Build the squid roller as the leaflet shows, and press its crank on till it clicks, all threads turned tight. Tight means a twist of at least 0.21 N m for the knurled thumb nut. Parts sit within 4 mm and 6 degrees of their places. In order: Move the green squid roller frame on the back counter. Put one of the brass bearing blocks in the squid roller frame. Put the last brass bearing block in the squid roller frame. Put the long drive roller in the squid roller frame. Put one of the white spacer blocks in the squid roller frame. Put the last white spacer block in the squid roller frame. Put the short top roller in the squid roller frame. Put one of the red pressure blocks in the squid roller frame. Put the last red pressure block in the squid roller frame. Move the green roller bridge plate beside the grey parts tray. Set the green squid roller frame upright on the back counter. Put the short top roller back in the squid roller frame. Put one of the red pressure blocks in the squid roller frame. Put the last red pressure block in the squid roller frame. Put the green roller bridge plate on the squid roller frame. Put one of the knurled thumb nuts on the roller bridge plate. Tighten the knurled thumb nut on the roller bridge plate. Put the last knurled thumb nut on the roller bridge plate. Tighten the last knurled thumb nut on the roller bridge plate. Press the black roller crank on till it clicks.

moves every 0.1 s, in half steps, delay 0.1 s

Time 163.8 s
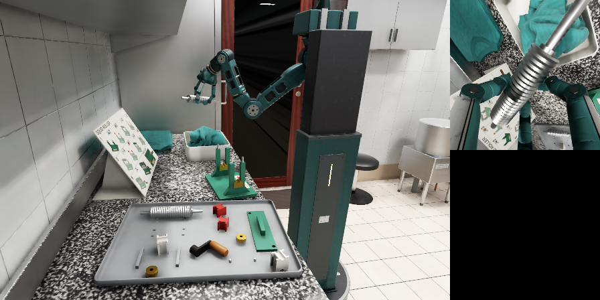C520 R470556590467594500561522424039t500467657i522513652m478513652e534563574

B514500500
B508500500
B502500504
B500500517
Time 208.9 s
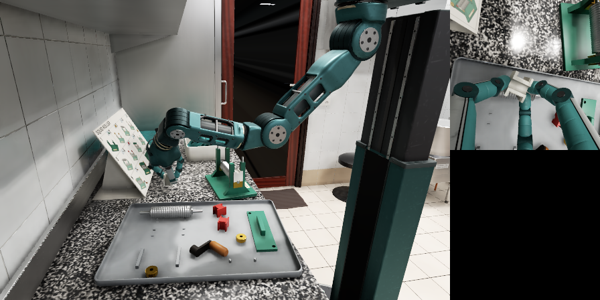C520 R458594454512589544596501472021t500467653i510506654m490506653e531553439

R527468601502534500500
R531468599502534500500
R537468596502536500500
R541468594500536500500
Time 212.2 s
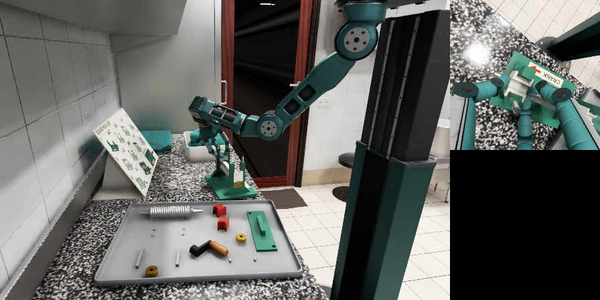C520 R497600518545589510528496404021t500467653i510506654m490506653e538558473

R500512500t500506499i497498496m504498498
Rt500510498i496498496m505497498
Rt500514496i495497497m505497497
Rt500517495i494497498
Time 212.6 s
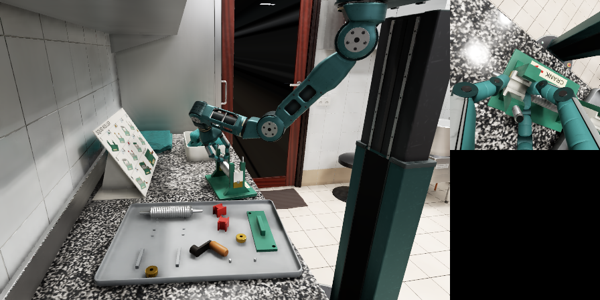C520 R497603518544589510529496404021t500465654i510506652m491505653e539559473

Rt500501498i500500498m503498497
Rt500494499i503502497m501499498
Rt500487498i508505499m500500498
Rt500483499i510505499m498501499
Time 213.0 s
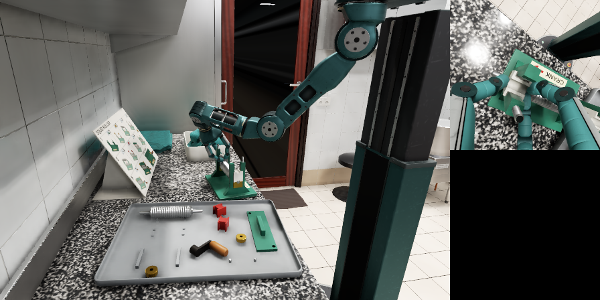C520 R497603518544589510529496404023t500464653i510506650m491505652e539559473

Rt500492501i505503501m497501501
Rt500502502i499499501m497502502
Rt500507501i496498501m498501503
Ri496498501m499500503
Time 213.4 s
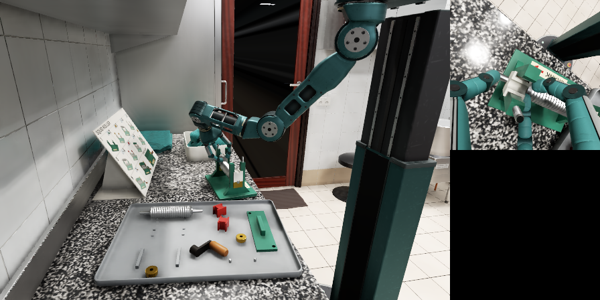C520 R497603518544589510528496404038t500452653i517510650m488507652e539559473

Rt500503500m502499501
Ri498499500m502499499
Ri499499500m503498497
Rm502499497
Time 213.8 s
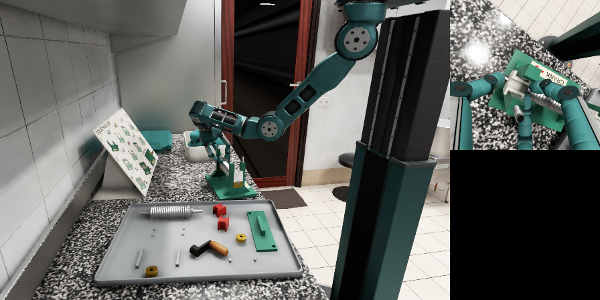C520 R497603518544589510528496404032t500457653i514508651m488507655e538559473

Rm502499497
R498498500m501499497
R492486496m501499498
R486470493m501500500
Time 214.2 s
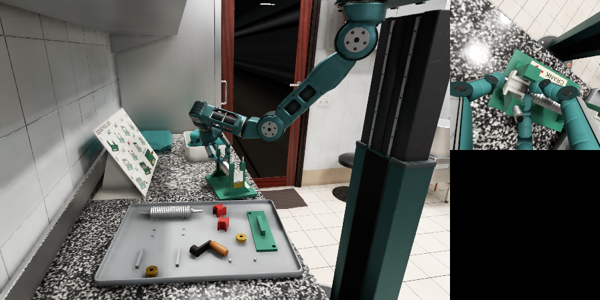C520 R497603518544589510528496404030t500458653i513508651m489506651e538559473

R482464491500502502500m500500502
R477468487498504504500m499500503
R471474481497506510500t500500499i499500501m499501502
R465484476495510516500m499501500
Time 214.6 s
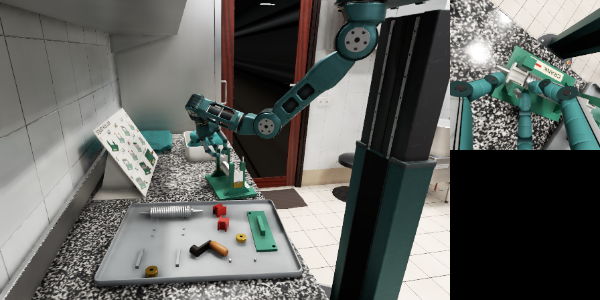C520 R493597516543590509527497404030t500458653i513508651m489506653e535556473

R456496466493518524500
R448508459490524531500
R441518451486530535500
R435524447484536539500
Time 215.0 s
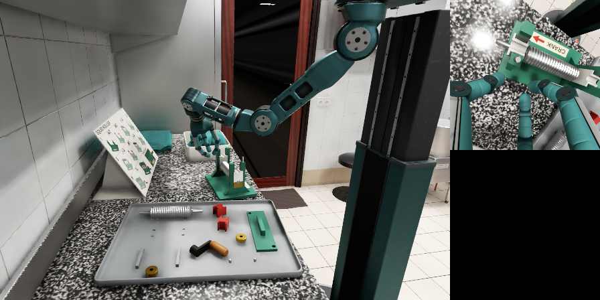C520 R483596509527596500516495401030t500458653i512507652m488507653e532554473

R433522445482542541500
R433518443480544541500
R435512445478546537500
R437510447476548535500
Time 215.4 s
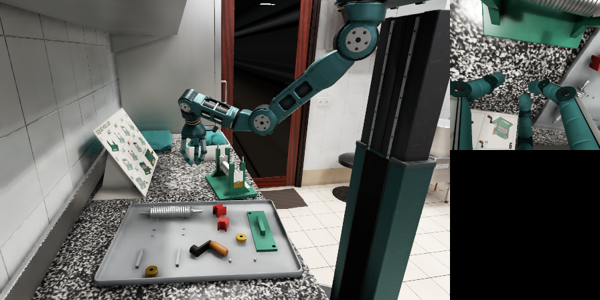C520 R468600497496599484489483402030t500458653i512507652m488507653e531553471

R437504453476552533500
R442500457475552529500
R446496461475552527500
R450496465473554523500
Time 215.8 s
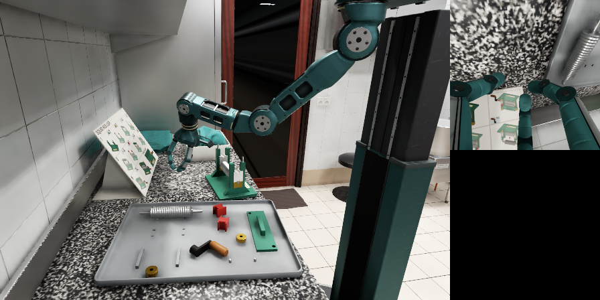C520 R454601486464590474462461416030t500458653i512507652m488507653e531553470

R456496468471554520500
R458494472471554518500
R465496476471556514500
R471496479471556512500
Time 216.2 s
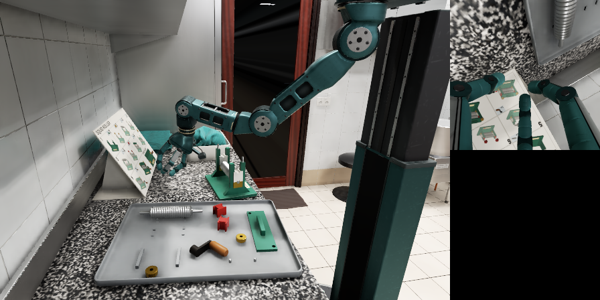C520 R443600479441577477441439447030t500458653i512507652m488507653e531553468

R477498481470556508500
R481500483470556504500
R487502485470556502500
R491504486470556498500
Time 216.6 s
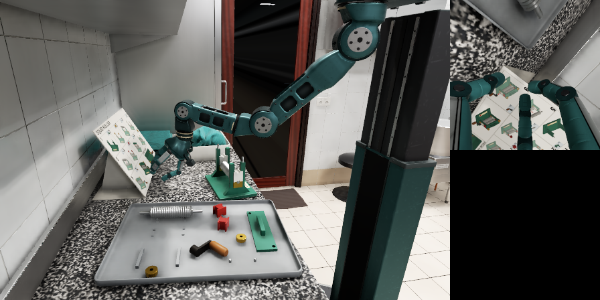C520 R437599475429569488431428489030t500458653i512507652m488507653e530553467

R497510486470554494500
R501512484470554492500
R509514482469554490500
R515516481469554488500
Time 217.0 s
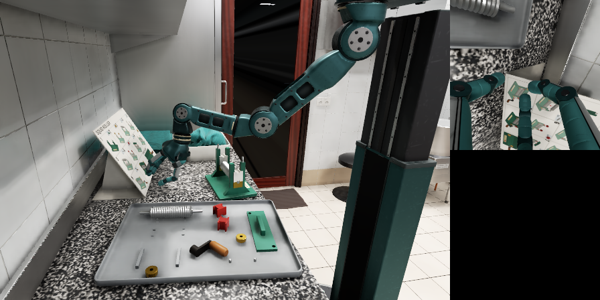C520 R436601472430571502434433534030t500458653i512507652m488507653e530553465

R519516479469552484500
R523518475469552480500
R527518471469550478500
R530518468469550474500
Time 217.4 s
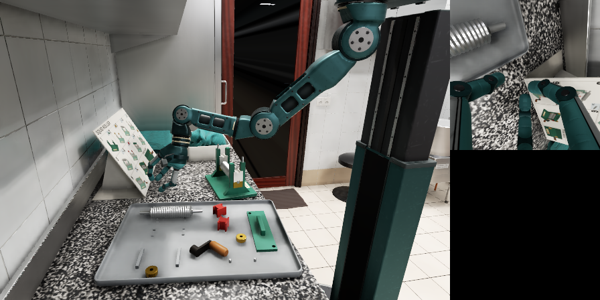C520 R440605467442580511448453571030t500458653i512507652m488507653e530554464

R534518464470548472500
R534514462472544471500
R534512464475538473500
R530506468479532477500
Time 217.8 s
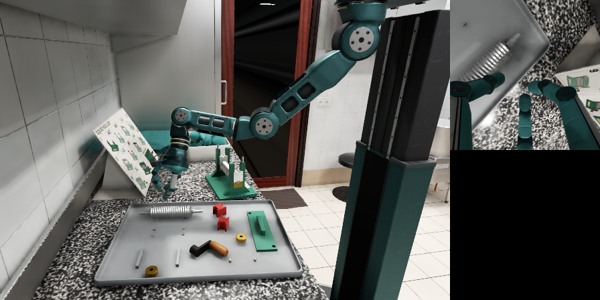C520 R448609459463593509472480594030t500458653i512507652m488507653e530553462

R525504473485526481500
R521504477487520483500
R517502481489516487500
R513500485491512488500
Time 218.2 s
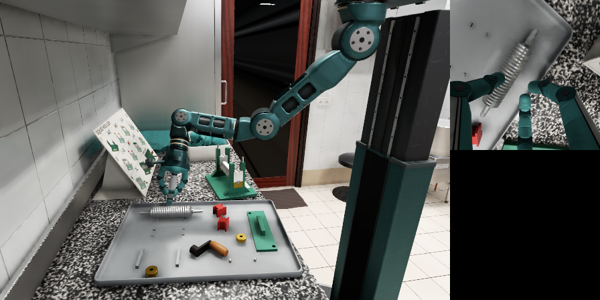C520 R454611453479598502490495599030t500458653i512507652m488507653e530554462

R507500490
R502500498498502498500
hold
hold
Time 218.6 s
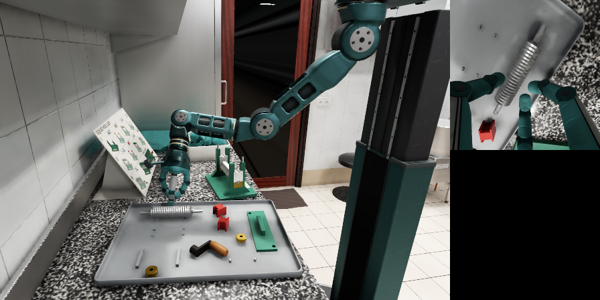C520 R456611450484599499495500600030t500458653i512507652m488507653e530554461

Rt500494500i506504500m493504500
hold
hold
hold
